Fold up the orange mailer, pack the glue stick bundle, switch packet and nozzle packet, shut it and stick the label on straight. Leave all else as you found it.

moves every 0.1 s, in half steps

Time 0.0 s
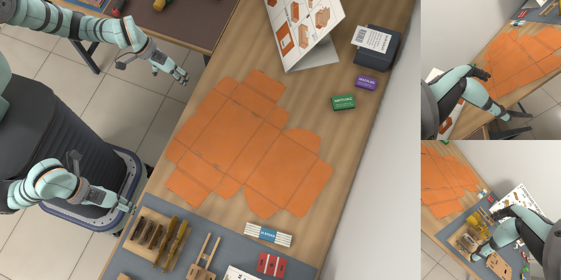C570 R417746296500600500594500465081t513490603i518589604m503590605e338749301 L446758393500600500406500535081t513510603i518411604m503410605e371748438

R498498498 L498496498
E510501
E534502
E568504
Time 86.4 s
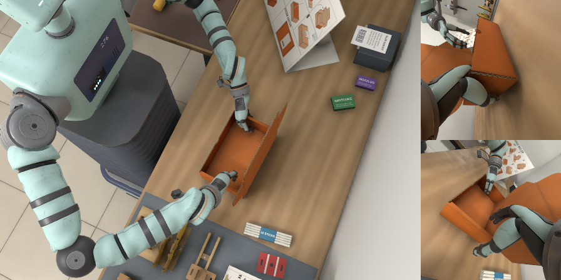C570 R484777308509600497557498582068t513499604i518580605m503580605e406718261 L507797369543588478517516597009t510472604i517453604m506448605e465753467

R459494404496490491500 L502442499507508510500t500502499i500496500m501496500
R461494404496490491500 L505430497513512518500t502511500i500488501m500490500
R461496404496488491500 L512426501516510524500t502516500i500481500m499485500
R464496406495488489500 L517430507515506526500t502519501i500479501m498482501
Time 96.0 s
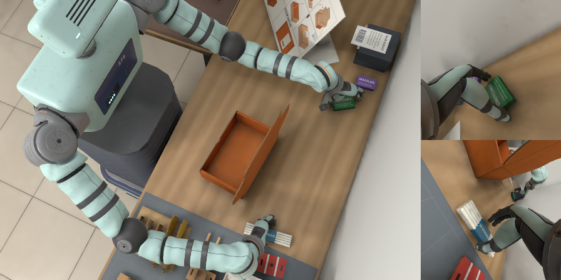C570 R517799280536593492530497595051t513508604i518572605m503571605e426750276 L584799388503600501401503488081t512510603i518411604m504410605e493757419

R498512501t500505500i500495500m500495500 L496512502
Rt500505500i500495500m500495500 L496500502498500501500
R498502501i500495500m500495500 L498498501
Ri500495500m500495500
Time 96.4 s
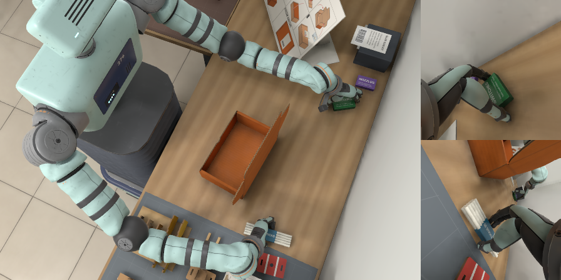C570 R517800280536593491530497595043t511510604i518566605m503566605e426750277 L584801388503600500401503488081t512510603i518411604m504410605e493757419

Rt501505500i500495500m500495500
Ri500495500m500495500 Lt500489502i500505501m500505500
Ri500495500m500495500
Rt502505500i500495500m500495500 Li500505501
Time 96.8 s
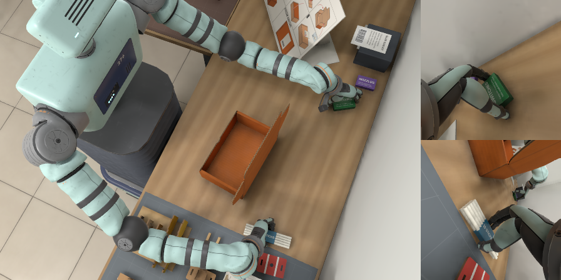C570 R517800280536593491530498595037t511511604i518560605m503560605e426750277 L584801388503600500401503488077t512504604i518415605m504414605e493757419

Rt502505500i500495500m500495500 Lt500494500i500505500m500504500
Rt502506500i500495500m500495500 Lt500495500i500505500m500505500
Rt502501500i500494500m501500500 Li500504500
Rt502502500i500499500m500499500 Lt500499500i500499500m500505500
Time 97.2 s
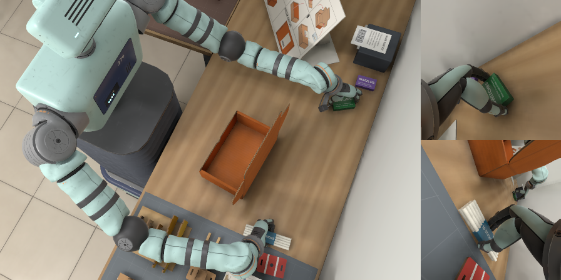C570 R517800280536593491530497595033t511511604i517556606m503556606e426750277 L584801388503600500401503488068t512500604i518420605m504419605e493757419

Rt502510499i500495498m500498499 Lm500505500
Rt502518498i500492497m500495498 Lt500496501i500502501m499500500
Rt503523496i500488496m500493497 Lt501487501i500508501m500502500
Rm500494498 Lt501480500i500513501m500504500
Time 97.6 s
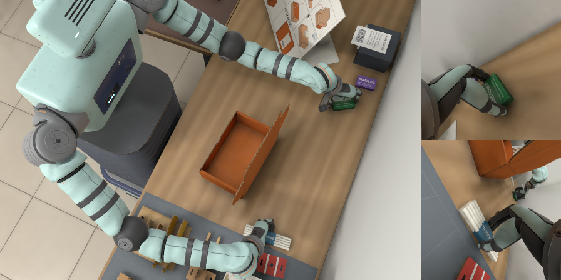C570 R517800280536593491530497595031t511512604i518555605m503555605e426750277 L584801388503600500401503488067t512500605i518420606m503420605e493757419

Rt503522496i499488496m500493498 Lt501477499i500514500m500507500
hold
hold
hold
hold
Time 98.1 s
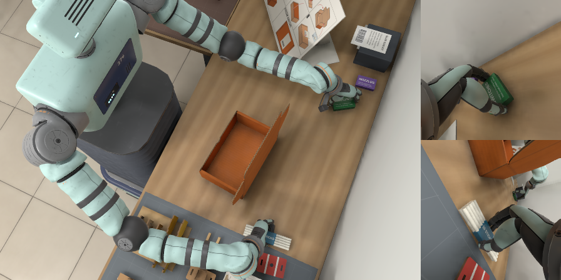C570 R517800280536593491530497595030t511512604i517555605m503555605e426750277 L584801388503600500401503488065t512498605i518421605m503420605e493757419

R498492501
R498474501
R499450503t502519497i500490497m501494498
R497428504t501516498i500492498m501496499
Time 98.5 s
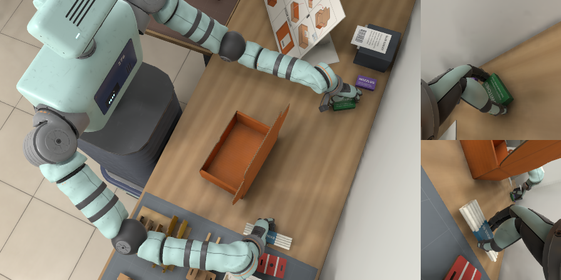C570 R517794280536593491530497595030t512512604i517555605m503555605e425749275 L584801387503600500401503488065t512498605i518421605m503420605e493757419

R496422502 L496492502
R498436501t501518497i500490497m500495498 L498478501
R498458501t502519496i500488496m500493497 L498460501
R498480501t501515498i500491498m500495498 L498442501
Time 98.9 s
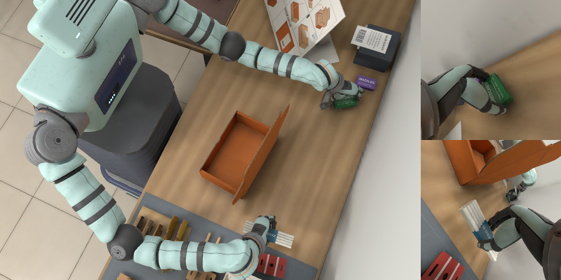C570 R517782280536593491530497595030t512513605i518555605m504555605e425744271 L584795388503600500401503488065t512498605i518421605m503420605e493757419

L496438502
L496448502
L498464501
hold
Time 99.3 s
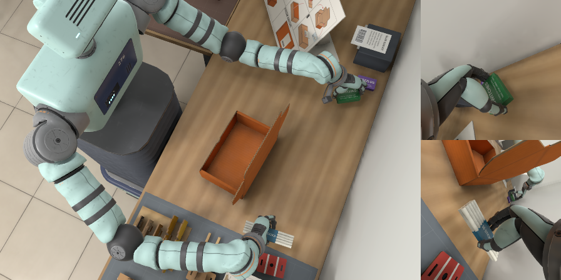C570 R517782280536593492530497595030t512512605i518555606m504556605e425744271 L584786388503600500401503488065t512498605i518421605m503420605e493756418

L498494501
hold
hold
R496490502 L498490501
R498474501499500498500e505480511 L498474501499500498500e497474488
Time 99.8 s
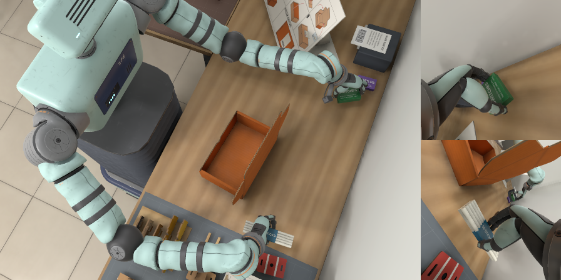C570 R517781280536593491530497595030t512512605i518555606m504556605e424744271 L584785388503600500401503488065t512498605i518421605m503420605e494756418

R498456501e508462521 L496456502e491450480
R496444502e508450525 L495446503e490434478
R495448503e509452524 L495448503e493434481
R497454504e509454524 L497454499e497436484
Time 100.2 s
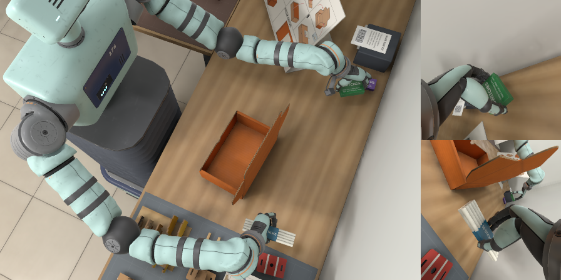C570 R517770280537592491530497595030t512512605i518555606m504556605e425735274 L584774388504600500401504488065t512498605i518421605m503420605e491745414

R499466503e510458526 L499466498e497438488
R500480500e512462530 L498482501e497442493
R498494501e510480522 L496496502e499466494
R496500502500500500500t501517497i499490497m500494498e507496510 Le502488495
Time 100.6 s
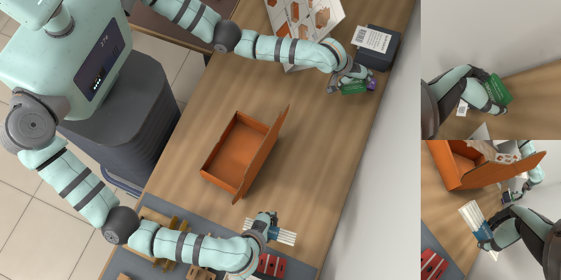C570 R517767281537593492530497595030t512512605i518555606m504556605e426728279 L584771388503600500401503488065t512498605i518421605m503420605e490734412

Rt501515497i499491497m500495498e505502502
L500494500500500500500
hold
R487494502500504500500 L488494503500502500500
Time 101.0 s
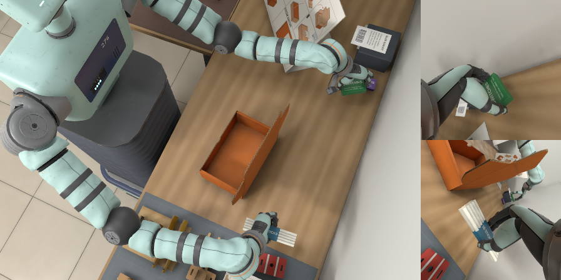C570 R517767280537593492530497595030t512512604i517555605m504555605e426728279 L584771387503600500401503488065t512498605i518421605m503420605e490734412

R465494501500510500500 L470494508500508500500
R440496500500518500500 L450496515500514500500e466552516
R413496499500526500500t501518497i500490497 L427496519500520500500t502479499i498513501m501507500e452568538
R397498498500530500500t501519496i500489496m500494498 L415496521500526500500e451568559
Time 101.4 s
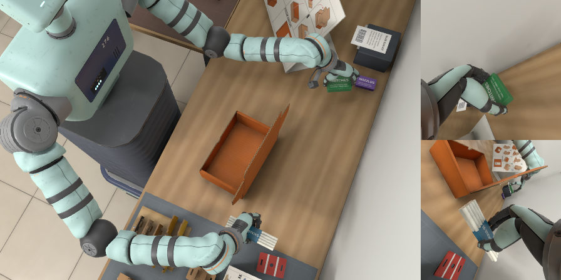C570 R502767280535593485545497589030t511513604i517555605m504555605e411736273 L572771390504600500400504501065t512498605i517421605m504420605e482746416

R394498500502532499500t501521496i500488496m500493498 L414498519500532500500e456554570
R394498500502532499500 L421502516501534502500e464540573
R395500499501532502500 L432502515501534502500e470528563
R398500500501534502500 L437502512499534503500e469524546
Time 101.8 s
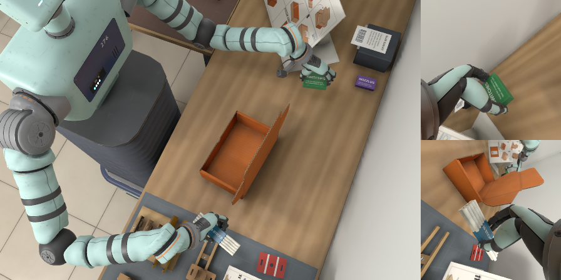C570 R479768279530592477566497575030t511513604i518555605m503555606e384740268 L555772394504600500403504526065t513498605i517420605m504420605e472756431

R405500505502534499500e398510509 L441502511499534503500e468520535
R420502518500534500500e419516521 L443502510501534502500e472518533
R449504538501536502500e456526528 L444500509499532503500
R485506556501536502500e498540538 L447502510499532503500
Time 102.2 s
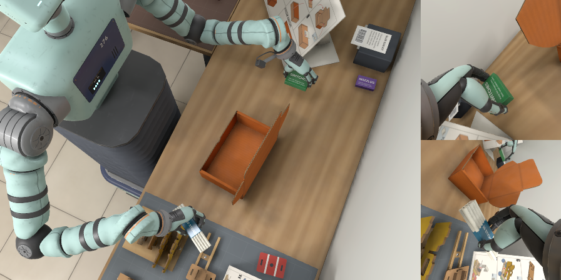C570 R464769285523593470583497555030t511513604i518555605m503555606e366744272 L543772395504600499413504549065t513498605i517420605m504420605e465761439

R518506575500536500500e540556552 L452502507499534503500
R540506589500534500500e570564564 L457502503499534503500
R551506593500534500500e585562577 L460502499500534500500
R551506593500534500500e587554589 L463500496500534500500
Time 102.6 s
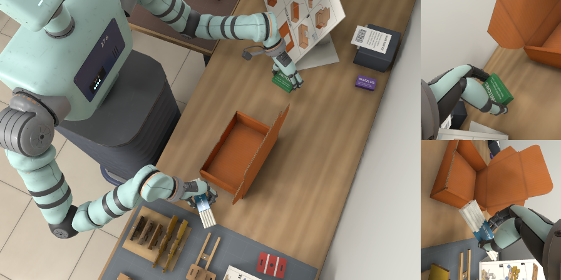C570 R473771303514593465595497531030t511513604i518555605m503556606e379757286 L533773395504600498428504569065t513498605i517420605m504420605e460762445

R551506593500532500500e585546599 L466498494499534503500t500480499i500514501
R552506595500532500500e580534603 L469500490499534503500
R552506595500532500500e579516595 L472500487500532500500
R551506593500532500500e582498569 L475498485500532500500
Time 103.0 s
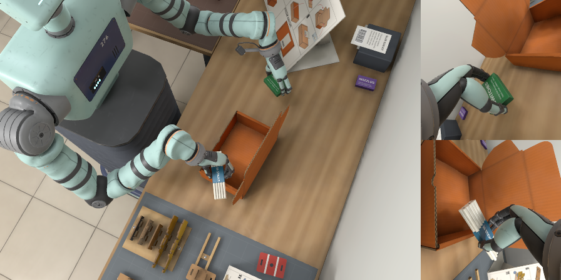C570 R485773324505593463600497506030t511513604i518555605m503556606e397764308 L527774393503600498447504585065t512498605i517421606m504420605e459762449

R550508591499532498500e584486560 L477498484499534503500
R547512584499530498500e569486567 L477500484499534503500
R535520568500522500500e545486558 L477498484500532500500
R520538546500514500500e529488519 L478498482500532500500
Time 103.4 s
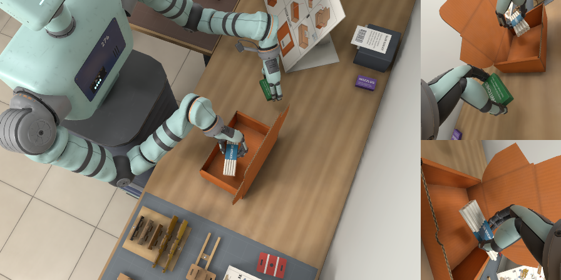C570 R494778340497592462599497486030t511513604i518555605m503556606e412761321 L523774390501600497470503595065t512498605i517421606m504420605e462761450

R506562522t503521496e511492486 L477498480500532500500
R497578504502502499500e497500475 L475498481500534500500
R493576499e492502479 L478496482500534500500
R493564499 L481498483500530500500
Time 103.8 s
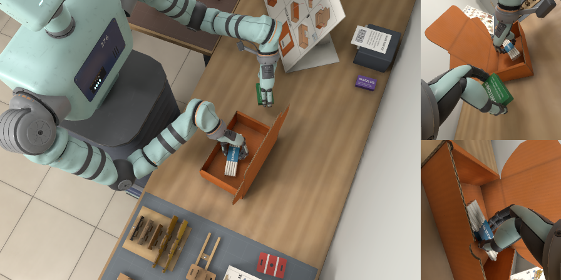C570 R494792342497592462599497484030t511513604i518555605m503555606e412760319 L518774386501600497493503600065t512498605i517421606m504420605e465759450

R496544500 L483498488501522502500
R496528500 L488498493499514503500
R497510499 L494496496498508501500
Rt502517498i499491498m500494498
